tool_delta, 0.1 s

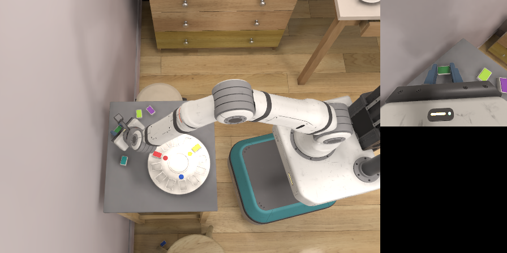R -272 1250 422, -56 71 43, 61 0 79, 31. Base. Camera 2072, 0 95 33, 100 0 0

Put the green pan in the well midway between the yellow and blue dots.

R513501485505498493496
